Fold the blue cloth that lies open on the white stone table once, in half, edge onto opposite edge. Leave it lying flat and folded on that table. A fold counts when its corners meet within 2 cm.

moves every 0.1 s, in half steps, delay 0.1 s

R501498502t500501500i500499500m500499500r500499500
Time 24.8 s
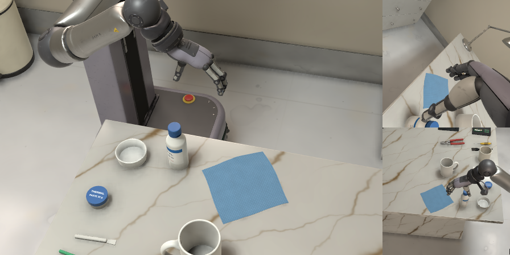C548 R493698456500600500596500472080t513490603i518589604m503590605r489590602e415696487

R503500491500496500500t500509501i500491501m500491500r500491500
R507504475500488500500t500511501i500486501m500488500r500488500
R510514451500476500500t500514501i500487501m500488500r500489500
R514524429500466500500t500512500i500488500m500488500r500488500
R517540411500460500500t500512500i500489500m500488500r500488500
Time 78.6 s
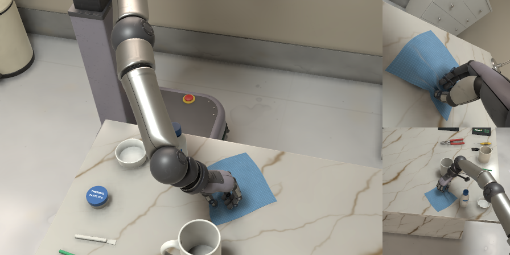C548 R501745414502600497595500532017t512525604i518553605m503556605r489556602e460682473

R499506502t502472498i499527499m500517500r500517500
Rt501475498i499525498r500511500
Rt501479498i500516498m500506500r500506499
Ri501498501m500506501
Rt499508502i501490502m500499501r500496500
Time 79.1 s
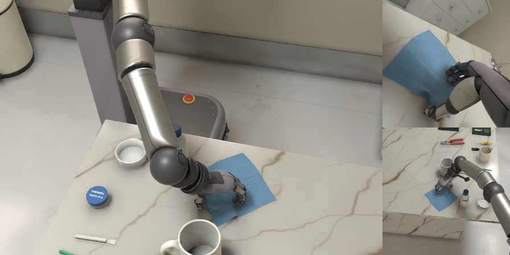C548 R500745414502600497595499532071t514493602i517584603m503571604r490572602e460682473

Rt499526502i500482502m500494500
Rt499509502i500494501m500502501r500501500
Rt499504501m500500501r500501500
Rt500509500i500495500m500497500r500496500
Rt500512500i500493500m500494500
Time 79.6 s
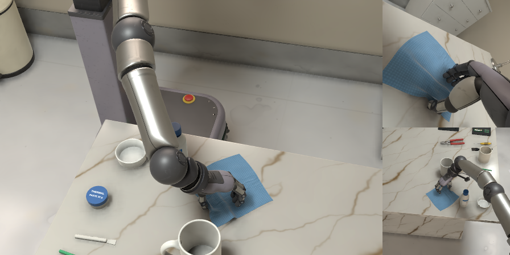C548 R501745414502600497595499532051t513506605i517572605m503569605r489570602e460682473

Rt500508500i500495500r500495500
Ri500496500m500496500r500495500
Ri500496500m500497500r500494500
Rt500502500i500497500
Rm500498500r500497500
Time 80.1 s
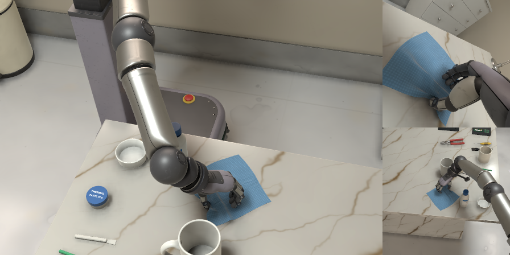C548 R501745414502600497595500532041t513511605i517567605m503562605r490560602e460682473

Ri500497500r500498500
Rr500498500
Rm500499500
R499504502t500504500i500496500m500498500
R499492502499500502500t501514498i500491499m500496499r500499500
R499478502499502504500t502526494i500484497m500493498
R497464505498512509500t503532489i500480495m500489497r500497500
R498456509499522511500t499495501i500502501m500503501r500503500
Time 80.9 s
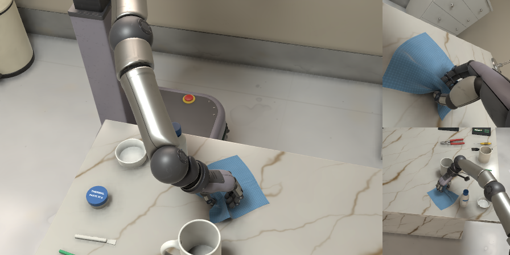C548 R500743413499600497595502531005t515534600i517551603m503553603r490557602e457679473

R500460513501534510500m500507502
R501470516502540508500t498480505i500511502
R502482514502534506500t499492502i500504501
Ri500501500
hold
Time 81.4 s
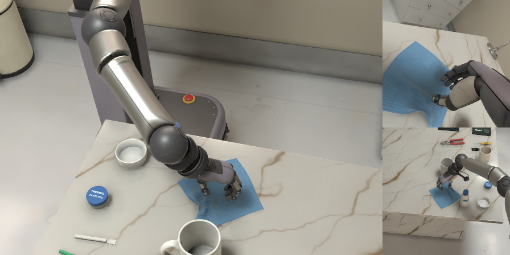C548 R500738415493600499599507510030t512518605i517561606m503560605r490560602e444675473

hold
hold
hold
hold
R500498508500508500500e482532501
R502498512501516502500e462566507
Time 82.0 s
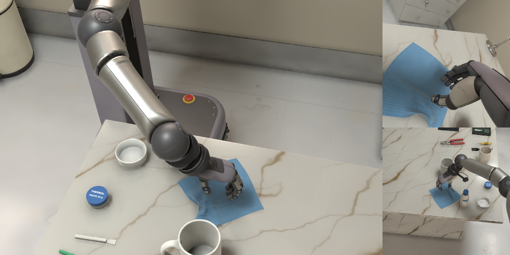C548 R500737416493600499599507508029t512518605i517560605m503560605r490560602e443677473

R503498516501528502500e455590511
R501496516501538502500e455580516
R498494515499546504500e457558517
R498494515499550504500
R498494515501550504500
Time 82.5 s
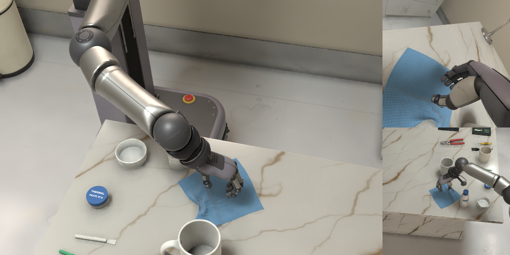C548 R501737419491600502598509485029t512518605i517560605m503560605r490560602e434690476

R500494515501550504500
R500496513503548503500
R502496512502548501500
R502496512502548501500
R502498512503548503500
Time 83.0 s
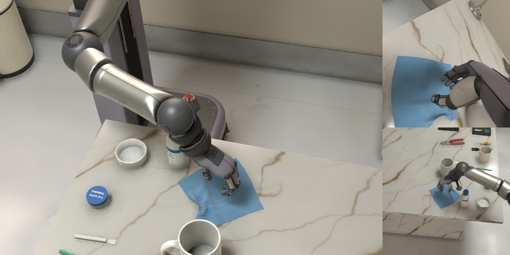C548 R501737421490599506588512454029t512518605i517560605m503560605r490560602e430694478

R501498510505548503500
R503500510505548503500
R502500508505548503500
R502502508505548503500
R500502506506548500500
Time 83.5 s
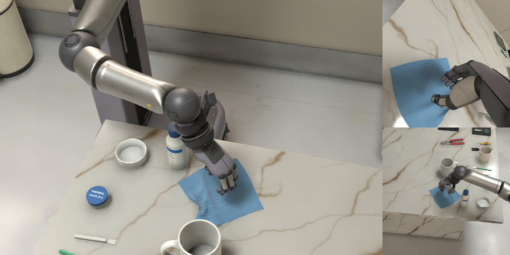C548 R501737423491599513568515429029t512518605i517560605m503560605r490560602e429693479

R500504506506548500500
R500504506506548500500
R502506506506548500500
R501506504506548500500
R501508502506548500500e513494494
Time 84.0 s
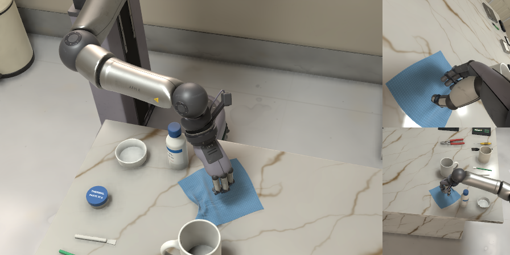C548 R501738424496598519542519411029t512518605i517560605m503560605r490560602e429692478

R499510502504548501500
R499512502504546501500
R499518502502540501500
R498524501502530501500
R500526500502520499500
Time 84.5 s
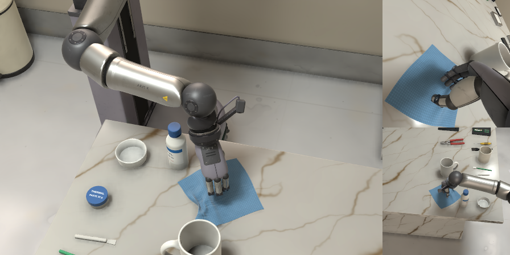C548 R501741424502597523515522404029t512518605i517560605m503560605r490560602e432690477

R500526500
R501518502500504500500
hold
hold
hold
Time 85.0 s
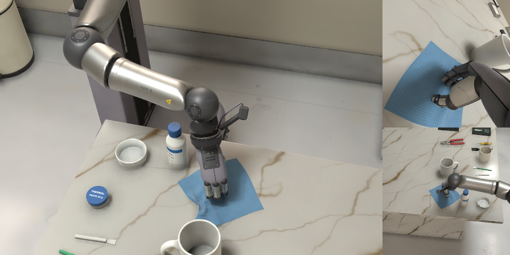C548 R501744424503597522510522403029t512518605i517560605m503559605r490560602e432689477

R502506508500492500500
R507506515500484500500
R513506523502472501500i501501501
R517506528502462501500m500502501
R520506532502456501500i501502501
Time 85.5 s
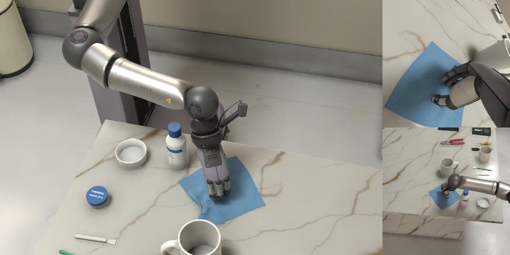C548 R502744426501597522521522405028t512518605i518559605m503559605r490560602e432690477

R519506534502454501500
R519506536502454501500m500502501
R517508537501452502500i500503500
R515508537500452500500
R514508538502452499500
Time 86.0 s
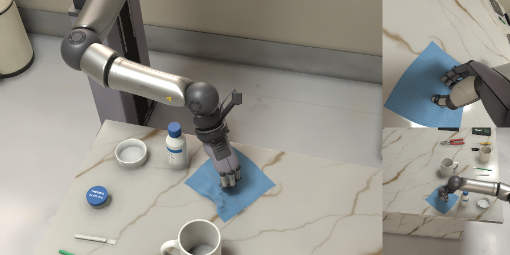C548 R506744432494598521549521416029t512518605i518560605m503560605r490560602e430691478

R511506536502452501500
R511506536502452501500m500503502
R511506536502452501500i500502501e497510503
R509506535502454501500e497510503
R507508531501460502500e499510502
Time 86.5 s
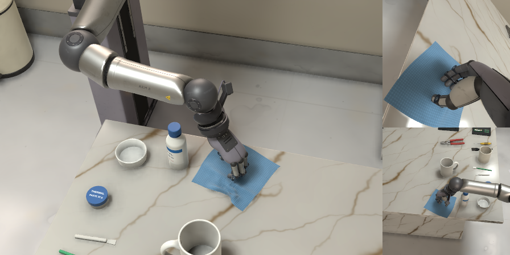C548 R508744438488598518573522435029t512518605i518561606m503560605r490560602e429693478

R504508528501466502500
hold
R502508512502486501500
Rm500503501
hold
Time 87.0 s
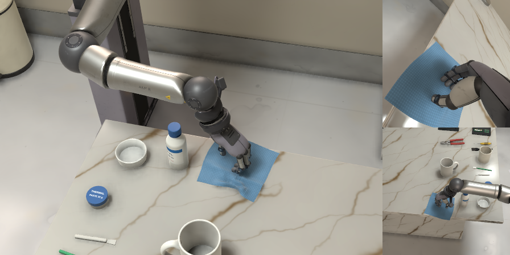C548 R508744441485598516581521446029t512518605i517560606m503560606r490560602e429694479

R499508504m500504501
hold
Ri501501500
R500508506501494502500
R498508509501490502500
R500508513501482502500m500504501
R498508515502478501500
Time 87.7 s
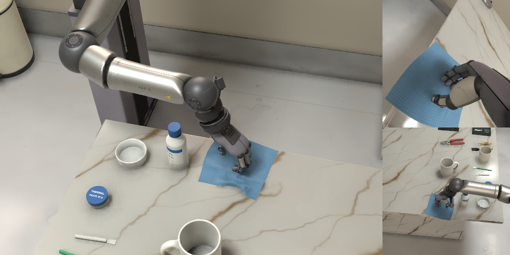C548 R508744442484598515584521450029t512518605i518560605m503560605r490560602e428694479

R500508515502476501500
R500508513502478501500i500502500
hold
hold
R499508504501496502500
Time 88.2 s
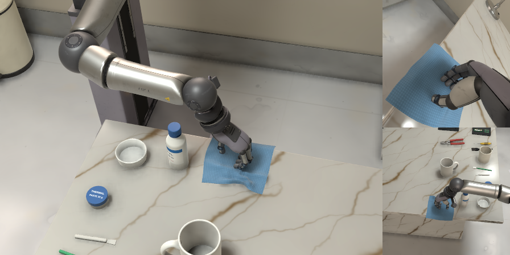C548 R508744444483598514589521460029t512518605i518560605m503560605r490560602e428694479

R499508504
hold
hold
R497482505500506500500
R497460505499516496500
R500452506496528493500
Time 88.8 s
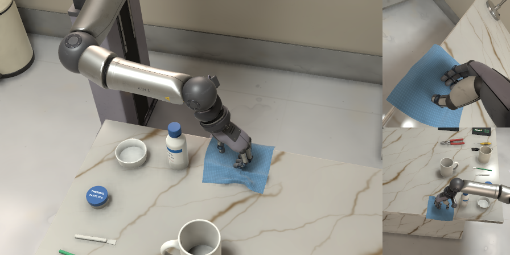C548 R508742444483598514588521458031t512518605i518562605m503563606r490560602e428695479

R500456508493538492500i500499500m500498500
R503470510493544492500m500497499
R505480509491546492500
R505484511491548492500
R505488511489548493500e494516508
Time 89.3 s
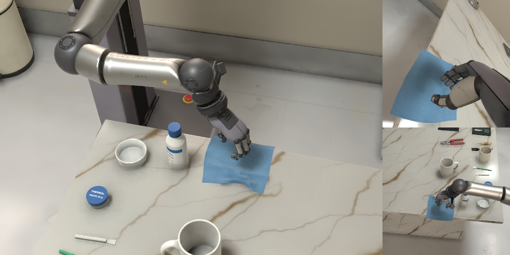C548 R509736445492599512574514434030t512518605i518561605m503561605r490560602e425697481

R506490513489548493500e497512505
R508492514489548493500
R508494514488548493500
R508494514486548494500
R509496516484548495500
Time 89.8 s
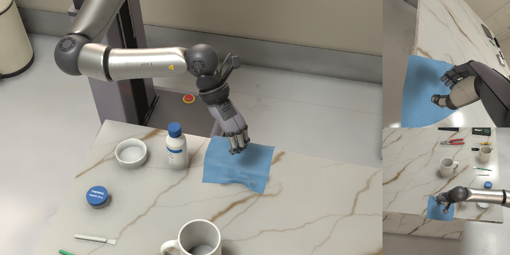C548 R510735447500600506549505413030t512518605i518561605m503561605r490560602e425698481

R510498518481546493500
R510500520479544494500
R511500522475542495500
R513500523474542495500
R514500525470540497500
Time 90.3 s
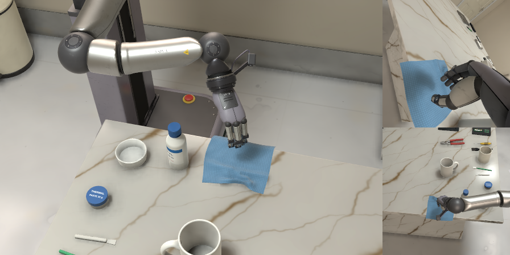C548 R512735450503600491521491403030t512518605i518561605m503561605r490560602e429693478

R514502525468538497500
R514502525466538498500
R514502525465536500500
R514502525463534501500
R513504528461530503500
